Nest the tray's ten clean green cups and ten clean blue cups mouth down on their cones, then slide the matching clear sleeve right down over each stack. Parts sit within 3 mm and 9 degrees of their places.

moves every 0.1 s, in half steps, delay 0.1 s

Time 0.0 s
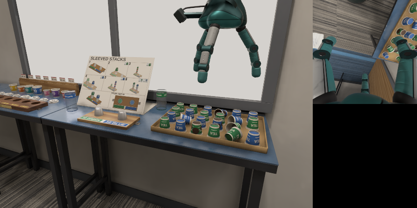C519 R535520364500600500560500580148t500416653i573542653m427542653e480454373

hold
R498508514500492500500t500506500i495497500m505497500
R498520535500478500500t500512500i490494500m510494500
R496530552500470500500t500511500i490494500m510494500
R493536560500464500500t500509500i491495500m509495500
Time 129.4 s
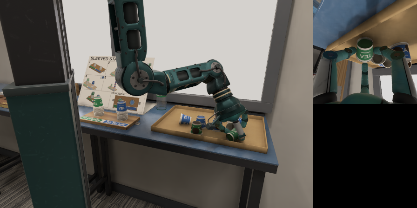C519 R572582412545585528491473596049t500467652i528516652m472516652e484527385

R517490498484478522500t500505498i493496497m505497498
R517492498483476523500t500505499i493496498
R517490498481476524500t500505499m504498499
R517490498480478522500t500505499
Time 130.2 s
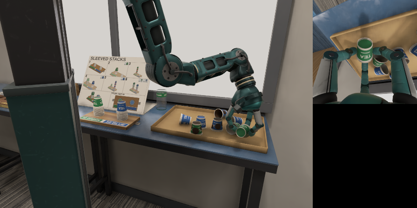C519 R578579411509599511464493593041t500469652i526515652m478512650e505524394

R518496500476476515500
R516500501476478515500t500505499i493496498m502499500
R516502501475478513500
R516506501475476513500
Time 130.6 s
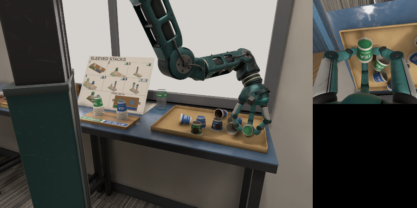C519 R582578410496600494448503586039t500469652i526515652m479512650e514519399

R512512501474476511500
R507514501475478509500
R504516503475478509500i496497499m499501501
R502516504475478509500t500504499
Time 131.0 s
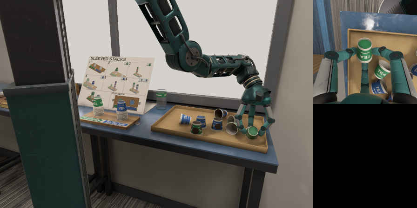C519 R584581409491596474434514573038t500470652i525514652m480511650e520515405

R501516502484486504500i497498499m498501500
R501514502497496499500t500503499i498498499m498501500
R501510506510500497500t500502500i498499500m497502501
R501506511520500494500
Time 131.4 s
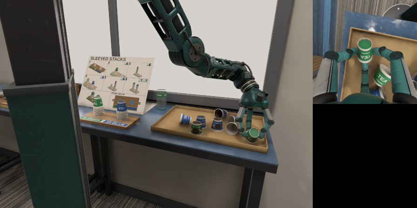C519 R584584410491593465427518566040t500470652i525515652m478513651e523512409

R502506512528500492500t500503499i497497499m501500500
R504506512534500491500t500502499i497498499m501499500
R503504510536500490500t500501500i499499500m501500500
R501504506534500491500t500499500i501500500m499500500
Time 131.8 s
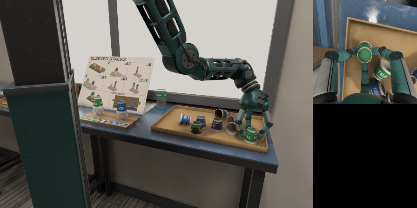C519 R585585413497599486428507569040t500470652i525514652m478513651e518517404

R502502504522500495500t500498500i502501500m498501500
R500500500510500497500t500498500i502501500m497502500
R499494498t500497500i502501500m497502500
R499488494t500495500i505503500m494504500
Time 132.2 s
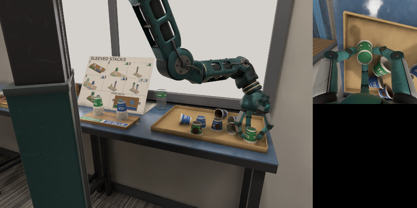C519 R585585414500600499428501569045t500468652i527516652m476514651e513520399

R496482488501500502500t500495500m494504501
R494478485t500499500i501501500m497502501
R496478484t500502500
R497480486
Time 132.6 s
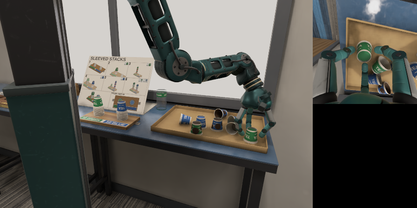C519 R584581412500600500428500569054t500464652i531518652m470517652e512521397

R498488492
hold
hold
R501502497t500503500i498499500m502499500
R502504495t500502500
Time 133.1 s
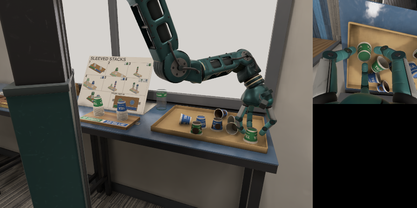C519 R584579410500600500428500569052t500466652i530517652m471517652e511521396

Rt500505499i493496498m507496498
R500502500t500504500i496498500m503498500
R500504500t500509500i493496500m507496500
Rt500501500i500500501m500500501
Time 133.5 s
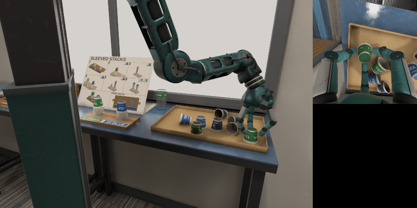C519 R584580409499600500428500569041t500470652i525514651m475514651e511521396

R500500500t500504498i494497498m506496498
R500494500t500503500i497498500m503498500
R498474501t500503501
R490450503500498500500t500499500i499499500m501499500
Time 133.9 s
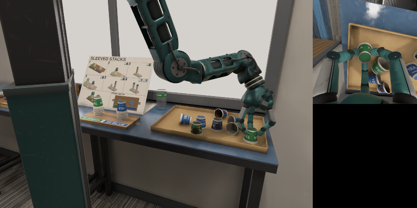C519 R584579409500600500428500569034t500475651i522513652m479512652e511521396

R468434512500490500500t500503498i494497497m506497497
R444428522500482500500
R420444533500474500500t500506498i493496497m507496497
R403466539500468500500
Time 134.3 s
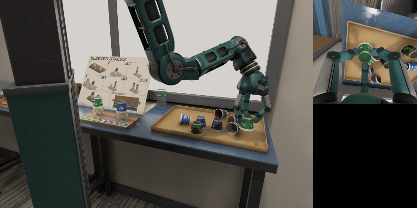C519 R578566412500600500423500564032t500475652i521512652m479512652e506523395

R397482540501464502500
R396488543501462502500
R398492542499462503500
R399494539499462503500
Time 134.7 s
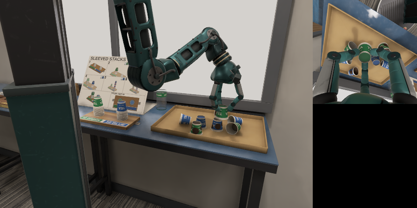C519 R556561421501600500410501543031t500476652i521512652m480512652e491527391

R403494539501462502500
R405494538501462502500
R407494537501460502500
R410494536501460502500
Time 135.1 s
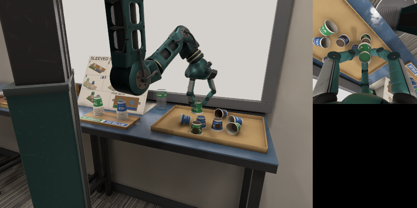C519 R535559429501600499401501516031t500476652i520512651m480512652e481528383

R415494536501462502500
R417494535502462504500
R417494535502460504500
R417494535501460502500
